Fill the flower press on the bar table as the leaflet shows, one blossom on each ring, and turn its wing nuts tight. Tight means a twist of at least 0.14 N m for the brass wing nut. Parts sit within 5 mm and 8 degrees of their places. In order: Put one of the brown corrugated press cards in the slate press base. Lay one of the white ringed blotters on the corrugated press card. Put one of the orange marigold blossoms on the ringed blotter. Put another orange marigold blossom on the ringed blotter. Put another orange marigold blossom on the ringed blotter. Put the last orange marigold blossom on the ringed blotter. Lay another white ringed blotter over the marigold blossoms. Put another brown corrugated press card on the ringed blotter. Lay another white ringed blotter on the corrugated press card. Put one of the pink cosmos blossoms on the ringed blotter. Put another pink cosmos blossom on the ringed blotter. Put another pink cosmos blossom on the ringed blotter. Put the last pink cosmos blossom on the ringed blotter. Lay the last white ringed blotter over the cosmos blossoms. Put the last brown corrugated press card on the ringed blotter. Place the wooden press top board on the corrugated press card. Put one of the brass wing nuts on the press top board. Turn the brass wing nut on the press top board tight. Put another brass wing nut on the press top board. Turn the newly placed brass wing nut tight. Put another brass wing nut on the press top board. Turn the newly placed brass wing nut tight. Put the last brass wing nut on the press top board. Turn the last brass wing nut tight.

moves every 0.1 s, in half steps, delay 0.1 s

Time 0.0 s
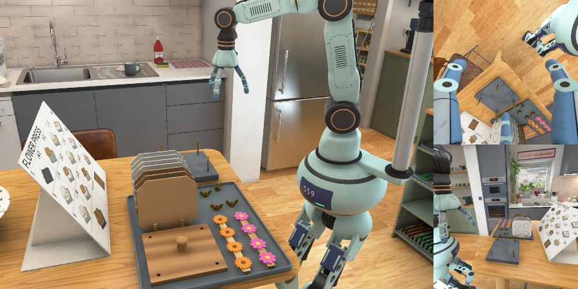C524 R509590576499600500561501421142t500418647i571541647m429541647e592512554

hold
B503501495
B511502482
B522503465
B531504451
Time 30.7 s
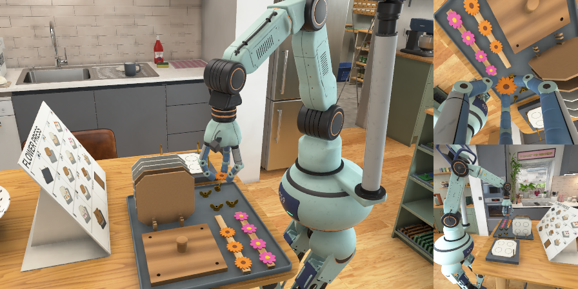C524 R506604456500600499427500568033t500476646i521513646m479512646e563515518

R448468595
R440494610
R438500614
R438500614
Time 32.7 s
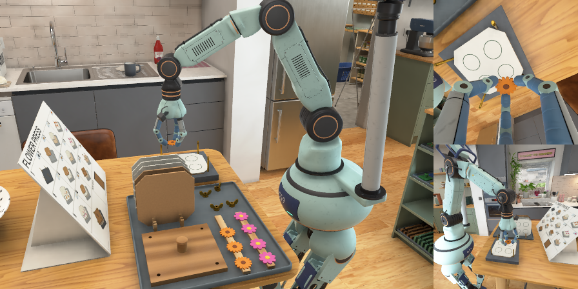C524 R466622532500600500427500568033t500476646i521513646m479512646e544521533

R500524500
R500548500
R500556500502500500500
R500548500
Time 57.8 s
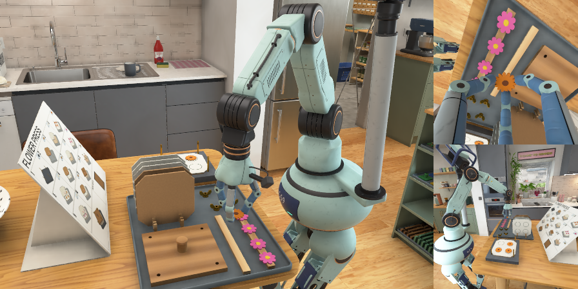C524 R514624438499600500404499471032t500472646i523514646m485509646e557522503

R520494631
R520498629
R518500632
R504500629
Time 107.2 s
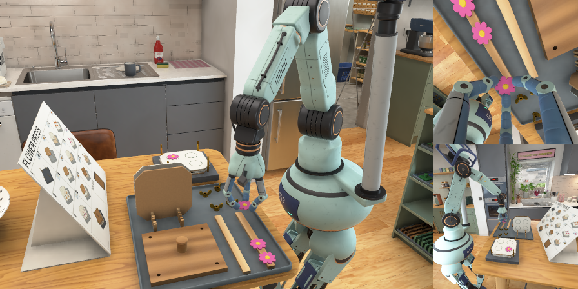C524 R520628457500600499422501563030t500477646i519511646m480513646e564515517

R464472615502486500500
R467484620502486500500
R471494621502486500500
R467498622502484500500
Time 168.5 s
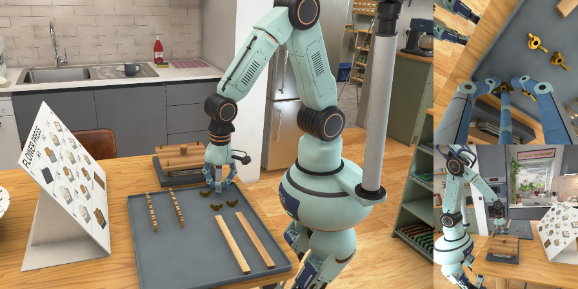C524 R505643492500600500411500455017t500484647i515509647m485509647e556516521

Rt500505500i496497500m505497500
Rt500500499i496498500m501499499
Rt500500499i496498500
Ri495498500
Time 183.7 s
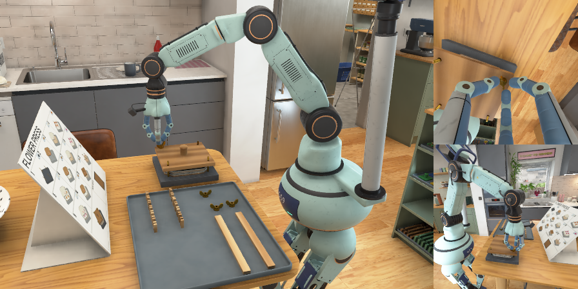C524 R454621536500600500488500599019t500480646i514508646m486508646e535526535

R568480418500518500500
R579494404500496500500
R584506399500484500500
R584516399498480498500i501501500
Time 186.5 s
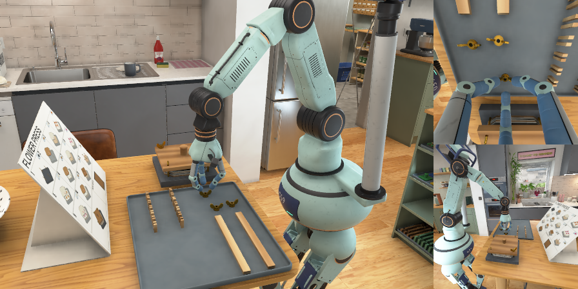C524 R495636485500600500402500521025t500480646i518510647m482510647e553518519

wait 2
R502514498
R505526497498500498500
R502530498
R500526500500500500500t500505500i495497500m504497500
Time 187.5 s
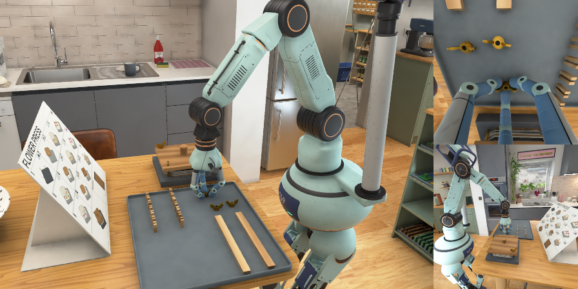C524 R496643484501600500402501522015t500485646i513508647m486508647e549521517

Rt500505500i495497500m501500500
Rt500499500i494497499
Ri493497499
Rt500504498i495498497m507496497
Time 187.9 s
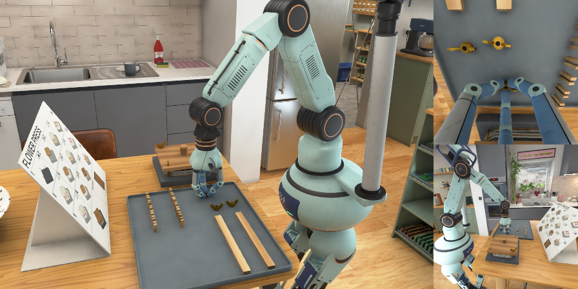C524 R496643484501600500402501522011t500487647i510505648m486508648e549521517

Rt500508497i492496495m511494495
Rt500507498i495497496m509495496
Ri494497496
Rm508494496
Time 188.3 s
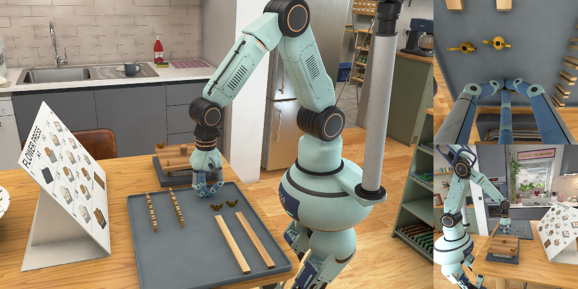C524 R496643484501600500402501522008t500488647i508504646m487508647e549521517

Ri494498497
Rt500506497
R500498502m509494496
R498482508
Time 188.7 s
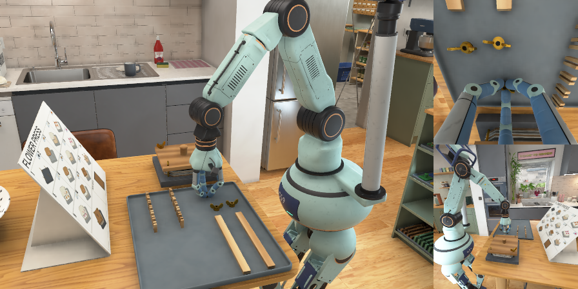C524 R496643484501600500402501522007t500488647i508504646m487508647e549521517

R498462518m509494495
R494448540
R489438563
R487434583
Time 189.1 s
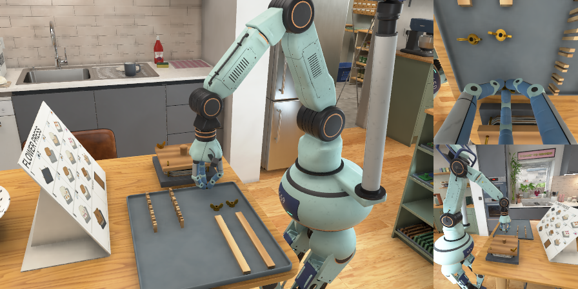C524 R495636489500600500402500522007t500489647i508504646m487508647e553518521

R484436599
R484450609
R482466615
R479480620
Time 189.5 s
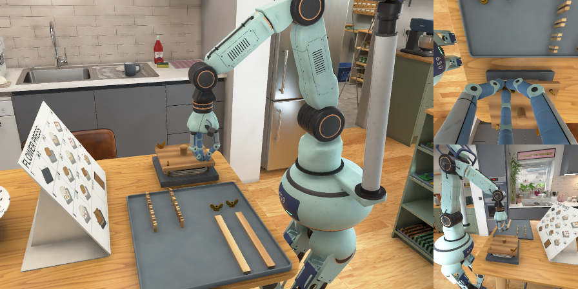C524 R491622513500600499402500522007t500489647i508504646m487508647e563513531

R479492620
R481500610502500500500
R484502597
R489502573
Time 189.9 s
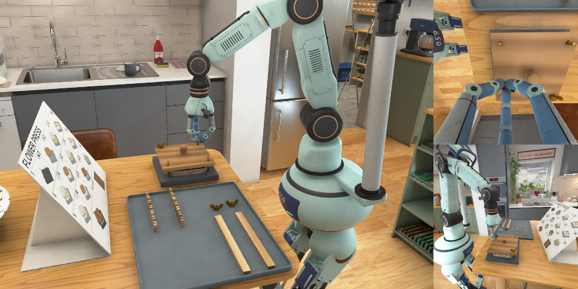C524 R488620535500600499402501522007t500489647i508504646m487508647e562513534

R491502551
R494502527
hold
Rt500506497i494499497m510494495
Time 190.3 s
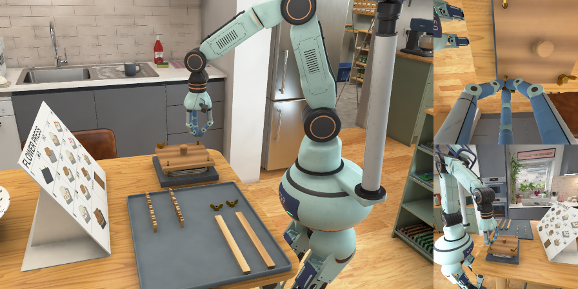C524 R486620547501600500402501522007t500489647i508504646m487508647e560514536

hold
hold
R500514500
R498528500
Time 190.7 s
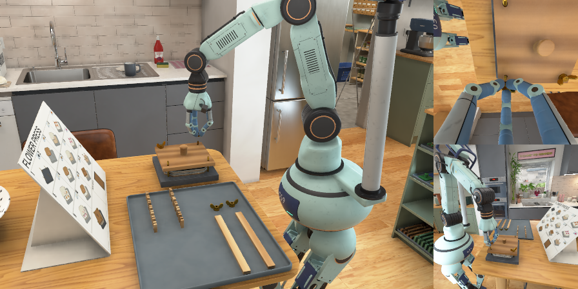C524 R486620547500600500402500522007t500489647i508505646m488509647e560514536

R498524498
R500512498
R502506500
R500506500
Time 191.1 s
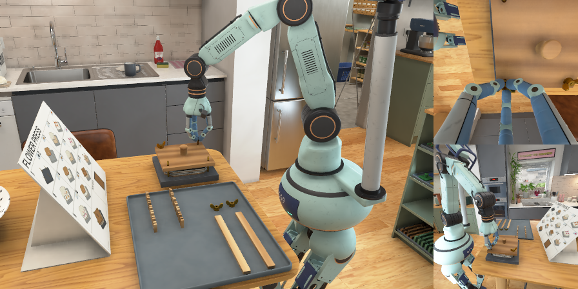C524 R486625547501600500402500522007t500489647i508505646m488509647e558514536

R500508500
R500506500
R500504500
hold
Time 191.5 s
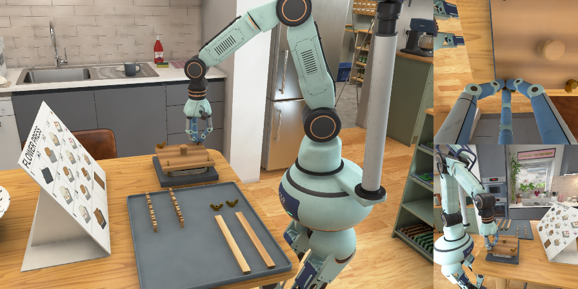C524 R486626547500600500402500522007t500489647i508505646m488509647e557515536

hold
hold
R500504500
R500506500500508500500
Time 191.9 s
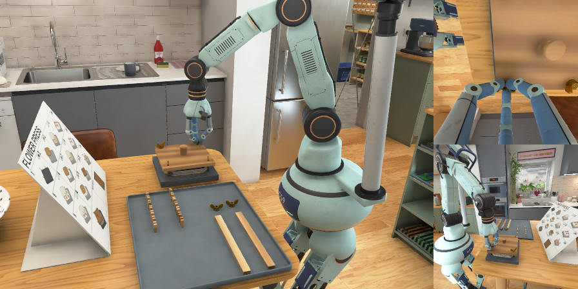C524 R486627547500600500402500522007t500489647i508505646m488509647e557515537

R498506502500546500500
R497502504500588500500t501506497m509492495
R497502504500606500500
R497502504500602500500t501505497i495500498m506493496
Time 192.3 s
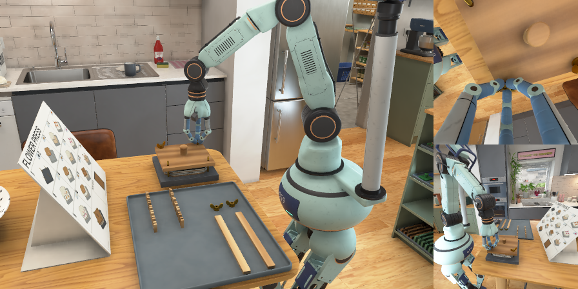C524 R486627547500600500421500561007t500488647i509504646m489509647e556515537

R499500504500564500500t500502499i498500499m502498499
R499500504500522500500t500499500i501501500m499501500
R499498504t500497500i503502500m497502500
R501498504t500495500i504504500m495503500
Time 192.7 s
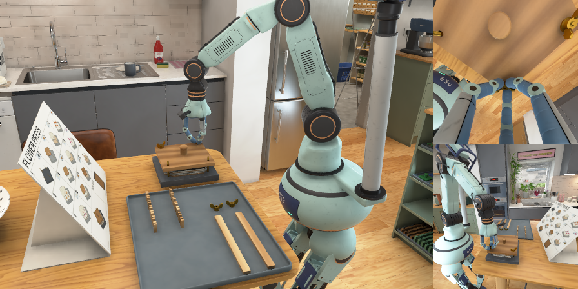C524 R485627548500600500451501587010t500487647i510503646m488510647e556515537

R501498504t500484500i516512500m486507500
R501496504t500483499i518514499m488505500
R499496504t500488500i518515499
R500498502t500496500i507506500
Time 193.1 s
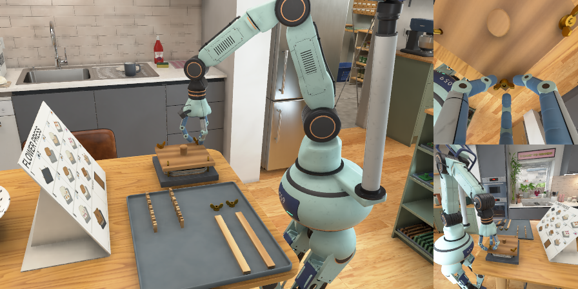C524 R486626549500600500451501587043t500470646i527515646m476515647e556515537

R500498502i500500501m498500500
R498498502t500501500i496497501
R479498504
R460500506
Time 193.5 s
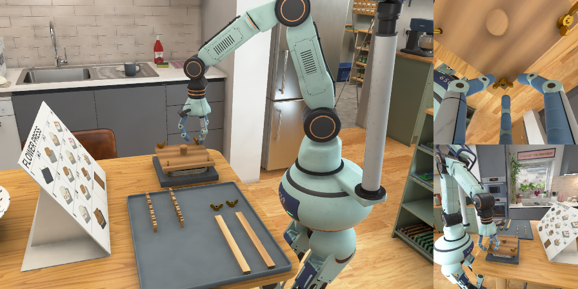C524 R484626549500600500451501587044t500470647i527516647m474515647e555515537

R459502520i499499500
R472502537
R493500543
R514498540502500502500
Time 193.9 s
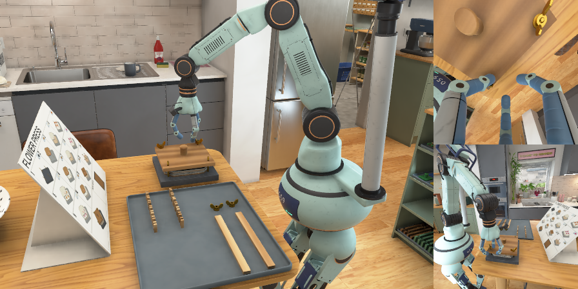C524 R478626556501600499451501587044t500469647i526515647m474515647e550518540

R533500527
R545500509t500502499
R544500487
R531500468
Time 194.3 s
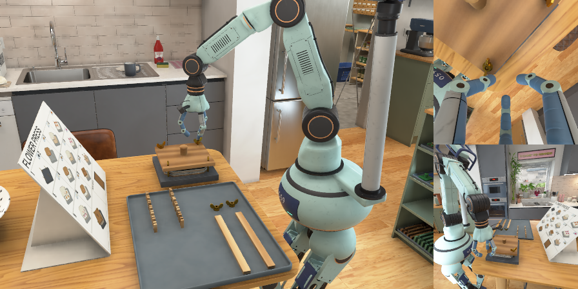C524 R485626559500600500451500587042t500472646i526515647m474515647e554516540

R509502457500502498500t500498501
R487502456t500497501
R467502471
R455500489t500497501
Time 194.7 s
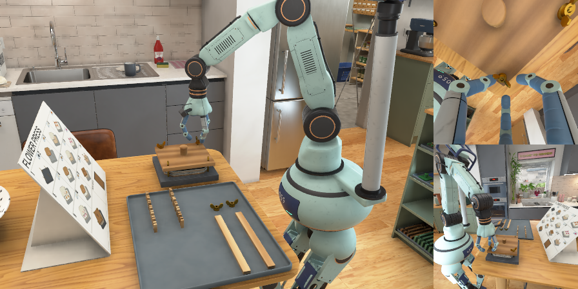C524 R485626550500600500452500588042t500472646i526515647m474515647e557515537

R457500512
R467500532
R489500543
R510502543t500503499
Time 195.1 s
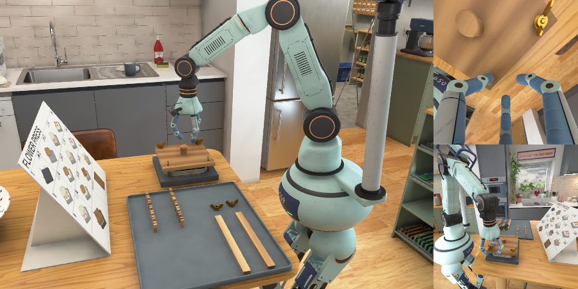C524 R478626555501600500452500588046t500467648i526515647m474515647e550518540

R530500531t500504499
R542500515t500505499
R545500491
R537500471500500500500
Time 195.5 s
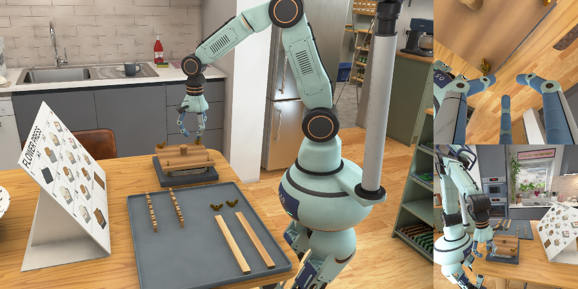C524 R485626558500600500452500588041t500473646i526515647m474515647e555515540

R515502458
R493502456t500497501
R472502468500502500500t500496501
R458500485t500496501
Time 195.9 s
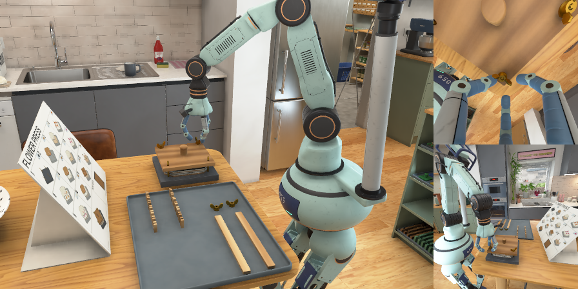C524 R486626551500600500452500588041t500473646i526515647m474515647e557515538

R456500507t500497501
R464502527t500499500
R484502540
R505500544t500502499
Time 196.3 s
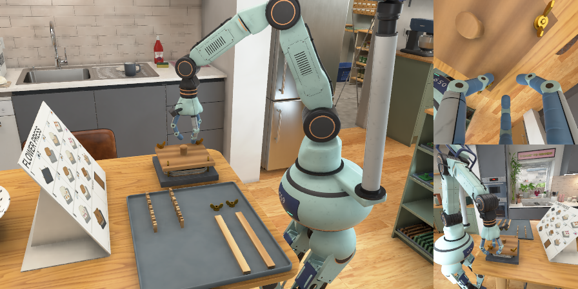C524 R478627555500600500453500588046t500467648i526515647m474515647e550518539

R527500536t500504499
R541500519t500505499
R546500495t500504499
R538500475
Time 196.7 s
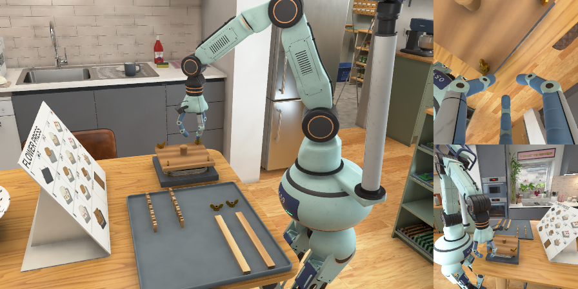C524 R485626559500600500453500588042t500473646i526515647m474515647e555516540

R521502459
R499502455t500497501
R475502464t500496501
R459500479500502500500t500496501
